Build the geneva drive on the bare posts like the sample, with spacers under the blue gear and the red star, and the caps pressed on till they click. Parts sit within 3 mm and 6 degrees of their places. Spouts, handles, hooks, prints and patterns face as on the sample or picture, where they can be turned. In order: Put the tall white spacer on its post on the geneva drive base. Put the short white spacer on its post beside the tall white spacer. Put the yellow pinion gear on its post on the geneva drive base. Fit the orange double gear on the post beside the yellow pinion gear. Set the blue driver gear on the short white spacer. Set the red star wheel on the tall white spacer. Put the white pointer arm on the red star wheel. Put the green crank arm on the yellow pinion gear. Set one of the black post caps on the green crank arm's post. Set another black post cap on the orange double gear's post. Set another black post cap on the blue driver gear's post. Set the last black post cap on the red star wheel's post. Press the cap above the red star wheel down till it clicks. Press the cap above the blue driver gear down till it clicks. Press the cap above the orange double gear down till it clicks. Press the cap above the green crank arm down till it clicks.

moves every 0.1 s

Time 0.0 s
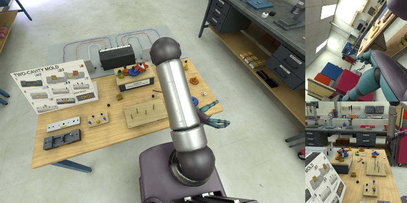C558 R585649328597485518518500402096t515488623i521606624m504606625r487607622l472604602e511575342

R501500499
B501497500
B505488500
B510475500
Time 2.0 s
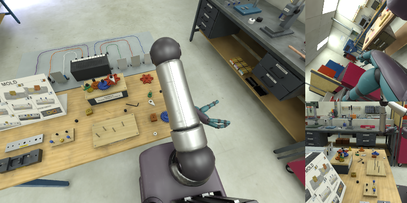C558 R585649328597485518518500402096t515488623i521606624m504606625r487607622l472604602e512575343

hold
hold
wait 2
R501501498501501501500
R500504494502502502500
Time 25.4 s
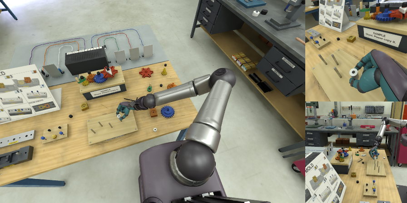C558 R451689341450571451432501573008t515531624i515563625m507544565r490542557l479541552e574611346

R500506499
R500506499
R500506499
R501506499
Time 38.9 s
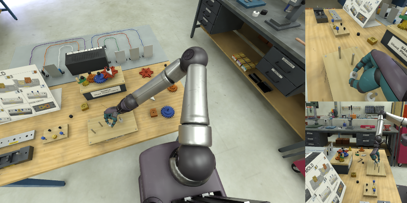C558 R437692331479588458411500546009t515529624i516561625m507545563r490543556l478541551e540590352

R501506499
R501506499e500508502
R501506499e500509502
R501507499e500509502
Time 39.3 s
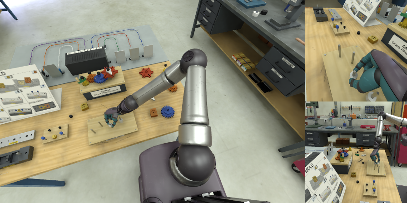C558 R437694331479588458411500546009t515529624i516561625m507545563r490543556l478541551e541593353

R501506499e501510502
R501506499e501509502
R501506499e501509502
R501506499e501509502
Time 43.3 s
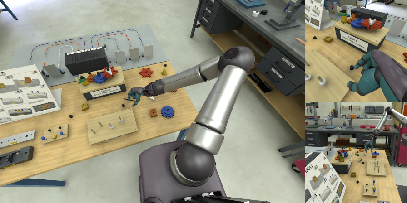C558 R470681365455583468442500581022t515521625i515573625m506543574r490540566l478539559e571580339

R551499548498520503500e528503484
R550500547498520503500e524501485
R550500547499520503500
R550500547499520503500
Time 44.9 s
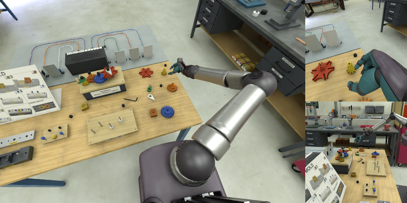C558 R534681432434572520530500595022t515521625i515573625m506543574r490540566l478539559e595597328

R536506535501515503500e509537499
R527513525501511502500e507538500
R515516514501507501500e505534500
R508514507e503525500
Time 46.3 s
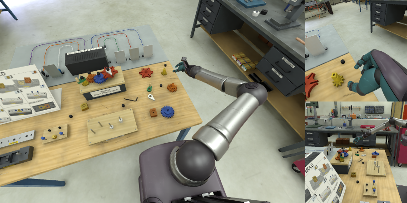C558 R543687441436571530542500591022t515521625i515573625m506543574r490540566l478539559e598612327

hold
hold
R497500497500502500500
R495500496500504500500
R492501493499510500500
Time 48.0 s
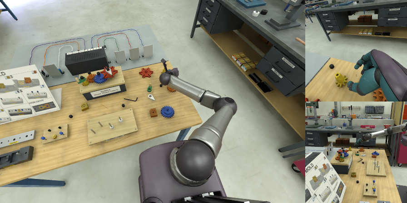C558 R530688433474571566593500536022t515521625i515573625m506543574r490540566l478539559e586643332

R492506495500512499500
R495504500
R496505507
R494508518
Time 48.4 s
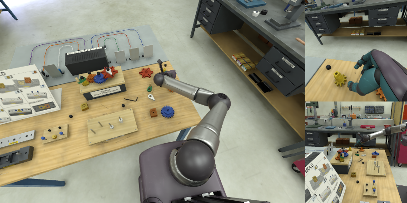C558 R528691433482571568596499526022t515521625i515573625m506543574r490540566l478539559e581643337

R492513527
R492518530
R492520529
R493520525e475509510
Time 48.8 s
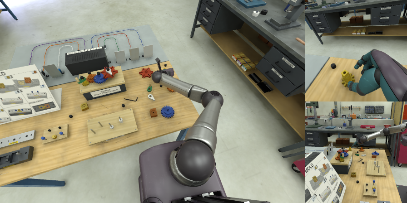C558 R525696443482571568596500526022t515521625i515573625m506543574r490540566l478539559e573644341

R494517520
R496513513
R498506508
R500502503
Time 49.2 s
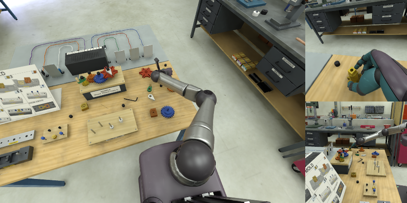C558 R524701448482571568596500526022t515521625i515573625m506543574r490540566l478539559e567646343

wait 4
R501499499
hold
R501499500
R501499500
hold
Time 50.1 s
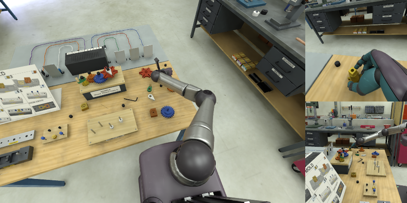C558 R524701449482571568596500526022t515521625i515573625m506543574r490540566l478539559e567646343

hold
Rt500506500i500494500
Rt500512500i500488500
Rt499512500i500488500
Rt500504500i500495500
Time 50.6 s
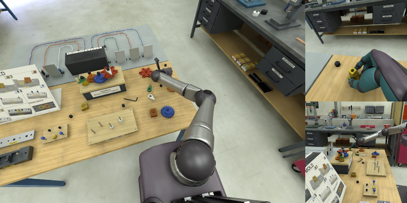C558 R524701449482571568596500526010t515529625i515565626m506543574r490540566l478539559e567645343

Rt500504498i500495498m500500499r500500499
Rt501510496i502490496m500500497r500500497l501500498
Rt501514495i502487495
R500496499i502488496m500500497r500500497l501501497
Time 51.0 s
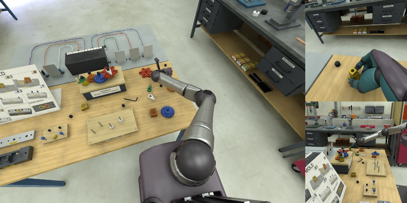C558 R524701449482571568596500526009t515530624i516563625m506543572r490540563l479539558e567645343

R500490498t501514496i502487496m500500497r500500497
R499477497500499500500m500500497l501500498
R496464493500497500500m500500497r500500497l500500498
R488453485500491501500e522482495
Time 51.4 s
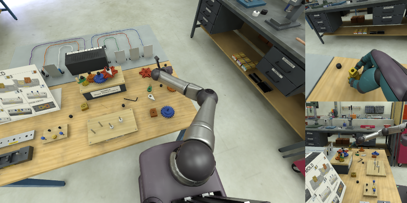C558 R524695448481571568596500528009t515530624i516563625m506543568r490540560l479540555e569643343

R480449475500485501500m500500497r500501497l500500498e529480491
R474451468500480500500e531481488
R470456464500478500500m500500497r500501498l500501498
R469470462500477500500
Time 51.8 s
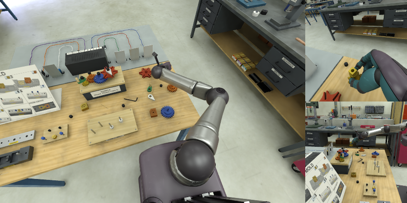C558 R515680439468571563589500546009t515530624i516563625m506543565r490541558l479540553e579636340

R468482462500477500500
R468493461500476500500m500501499r499501499l500501499e521496486
R468497462500476500500e518498487
R468499462500476500500e517499487
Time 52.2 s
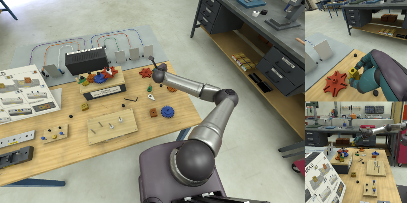C558 R504675426452571552574500568009t515530624i516563625m506544563r490542556l478542551e586634336

R468499462500477501500e514497489
R468499462500477501500e513496490
R468499463500477500500e511495492
R467499463500476500500e509493494
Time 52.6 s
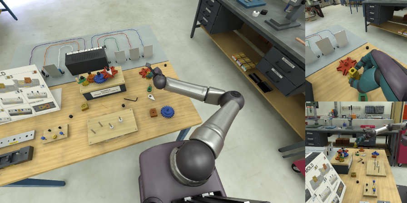C558 R493675413440571537553500585009t515530624i516563625m506544563r490542556l478542551e591632333

R467499463500476500500e507491496
R467499463500476500500e505490498
R467499463500476500500
R467500463500477500500
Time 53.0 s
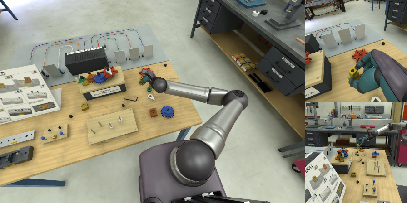C558 R481675400432571520528500596009t515530624i516563625m506544563r490542556l478542551e592629332

R467500463500477500500
R466499463500477501500e495483507
R466499463500476501500e492481509
R466499463499476500500e491478511
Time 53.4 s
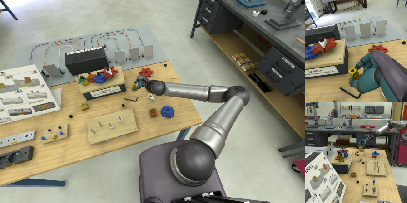C558 R470675387429571501501500600009t515530624i516563625m506544563r490542556l478542551e591624334

R467500463499476500500e485475514
R466499463500477500500e482471517
R466499463500477500500e477466518
R466499463500477500500t502514496r500501499
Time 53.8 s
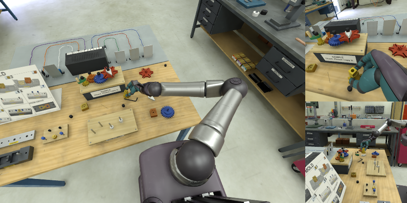C558 R459675374432571482474500597009t515530624i516563625m506544563r490542556l478542551e586615339

R466499463500476500500
R465499463500477500500
R465499463500477500500
R465499463500477500500
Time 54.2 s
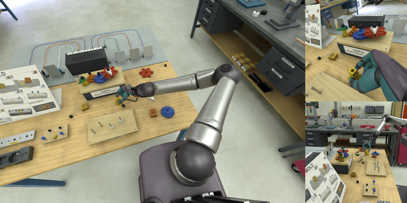C558 R447676361439571464449500586009t516530624i516563625m506544563r490543556l478542551e573602345

R465499463500476500500
R465498463500476500500
R465498463500477500500
R465499462500477500500
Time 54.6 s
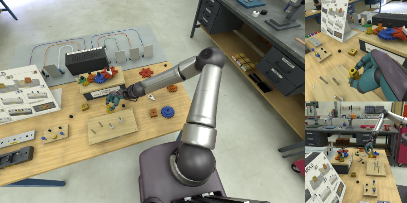C558 R436676349451571449428500569009t516530624i516563625m506544563r490543556l478542551e552586349

R465499462500477500500e432475497
R465499462500477500500e433481494
R464499462500477500500e436486492
R464499461500477500500e439492491
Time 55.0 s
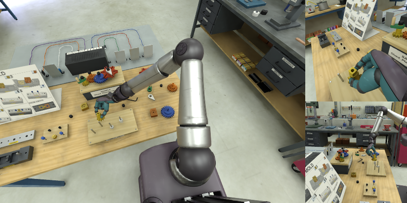C558 R425675336467571438412500548009t516530624i516563625m506544563r490543556l478542551e530579347

R466499462500477500500e442498491
R470502467500480500500e450503492
R476504473500484500500e460507494
R486507483500490500500e474509497
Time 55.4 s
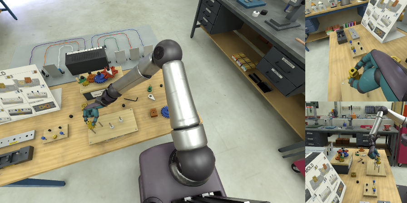C558 R415676324483571432403501525009t516530624i516563625m506544563r490543556l478542551e513579345

R494507491e486509500
R499506496500498501500e494507501
Re498504501
hold
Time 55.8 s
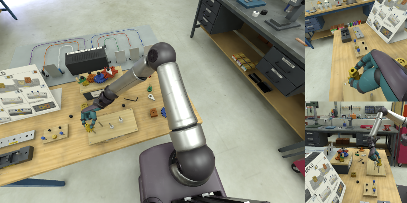C558 R413678322486571431402500521009t516530624i516563625m506544563r490543556l478542551e509581345

hold
hold
R501500500501499500500
R500502500501497500500
R500504500502496500500
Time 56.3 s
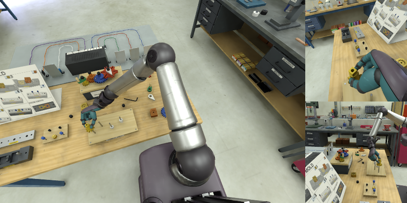C558 R413679322487571431402500519009t516530624i516563625m506544563r490543556l478542551e509581345

R500506499501496500500
R501506499
R501506499
R501506500
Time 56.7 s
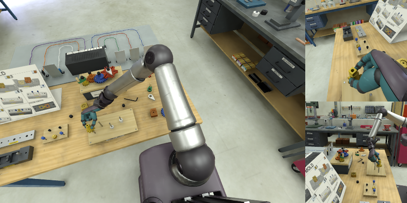C558 R413681322489572431401500516009t516530624i516563625m506544563r490543556l478542551e507583345

R501506499
R501506499
R501506499
R501506499
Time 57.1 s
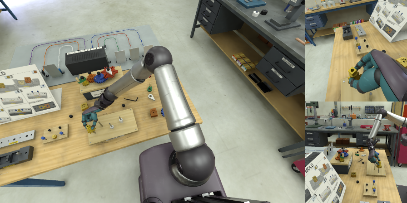C558 R413683322489572431401500516009t516530624i516563625m506544563r490543556l478542551e507585345

R501506499
R501506499
R501506499
R501506500
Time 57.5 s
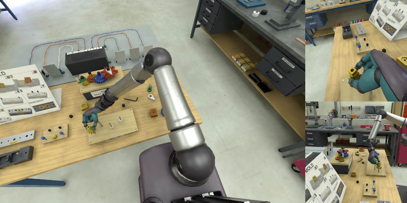C558 R413686322489572431401500516009t516530624i516563625m506544563r490543556l478542551e506587346

R501506500
R501506499
R501506499
R501506499
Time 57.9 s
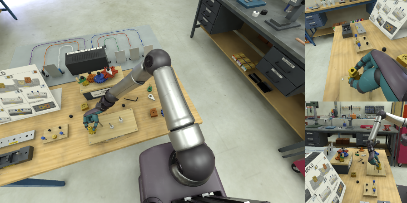C558 R413688322489572431401500516009t516530624i516563625m506544563r490543556l478542551e506589347

R501506499
R501506499
R501506499
R501506499
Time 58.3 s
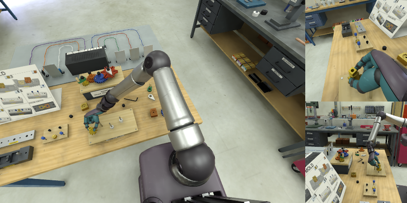C558 R413690322489572431401500516009t516530624i516563625m506544563r490543556l478542551e506591347

R501506499
R501506499
R501506499
R501507499
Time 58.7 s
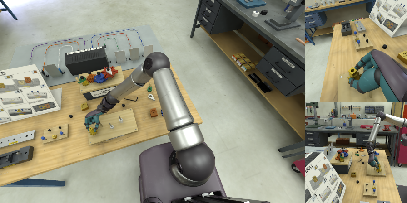C558 R413693322489572431401500516009t516530624i516563625m506544563r490543556l478542551e506593348

R501507500
R501506500
R501506499
R501506499
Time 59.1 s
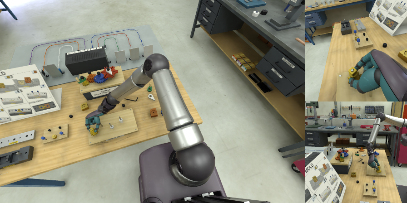C558 R413695322489572431401500516009t516530624i516563625m506544563r490543556l478542551e505595348

R501506499
R501505499
hold
hold
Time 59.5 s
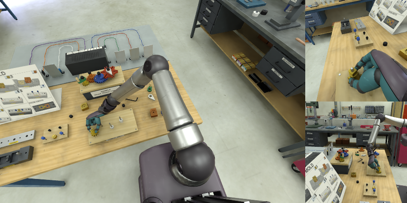C558 R413697322489572431401500516009t516530624i516563625m506544563r490543556l478542551e505597348

hold
Rt501512497i501490497
R501498499t500504499i500496499
R501497499t500499500i500501500
R501496500t500497500i500503500
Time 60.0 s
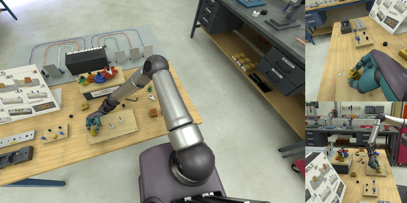C558 R413697322489572431401500516011t516528624i516565625m506544563r490543556l478542551e505596348

R501494500t500495500i500505500
R501489499t500494500i500506500m500499504r500499502l500500502
R502476499m500499507r500498506l501498505
R504464501500501500500m500499507r500499504l501497505
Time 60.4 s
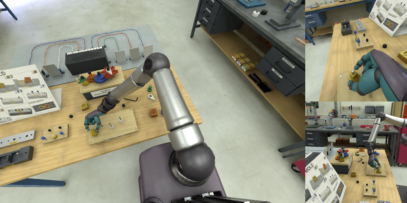C558 R413692322489572431401500516020t516522624i516571625m506543568r490541560l478541554e506594348

R514461507501504500500t499500500m500500506r500499507l501498505
R526466515501507500500t499500500m500500504l500500503
R541478524501511500500r500499504l500500502
R552488531501514500500m500500502r500500502l500500502
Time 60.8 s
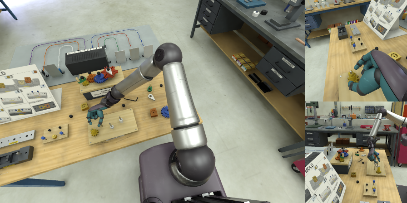C558 R421682328483573433403500525020t515522624i516571625m506543573r490540565l478539558e515583347

R560496535501517499500e560488503
R563499536501517499500e562489500
R563499536501517499500e562492497
R563499536501517500500e561494494
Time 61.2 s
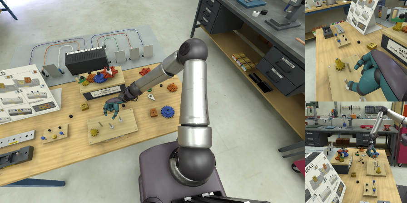C558 R441681340470574439410500544020t515522624i516571625m506543574r490540566l478539560e536579348

R563499536501517500500
R563499536501518499500
R563499536501518499500
R563500536501518499500
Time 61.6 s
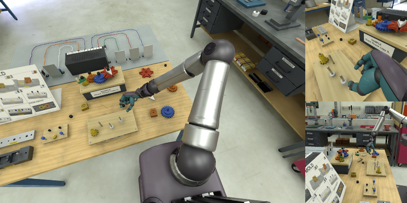C558 R461681353459574447421500562020t515522624i516571625m506543574r490540566l478539560e556577344

R563500537501517499500
R562500536501517499500
R562499536501517499500
R562499536501517499500e532494479
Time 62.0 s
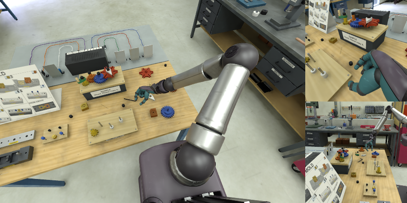C558 R481681366450575457435500576020t515522624i516571625m506543574r490540566l478539560e571576337

R562499536501517499500e526494480
R561499536501518499500
R561500536501518499500
R561499536501518499500
